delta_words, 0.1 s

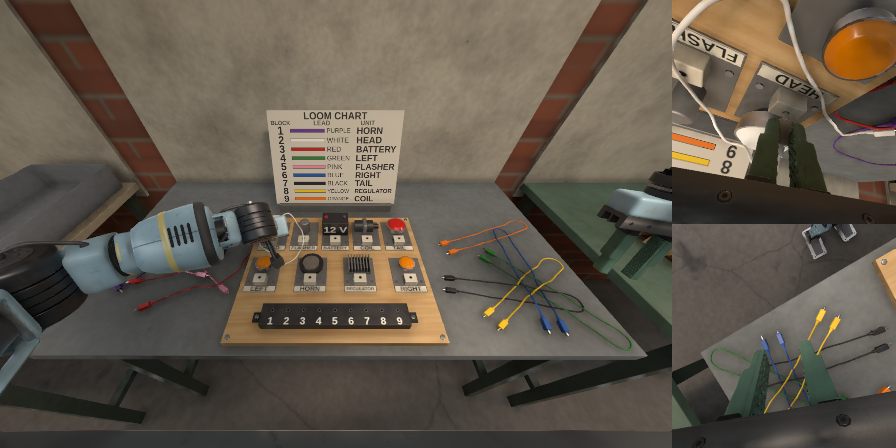R 466 310 213, -8 96 -28, -96 0 30, 30. L -191 474 439, -16 79 60, -96 1 -27, 11. Base. Head 0 45. Camera 544, 0 70 71, 100 0 0

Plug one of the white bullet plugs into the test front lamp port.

R right 0 L left 1 down 9 tipaway 0 close 11
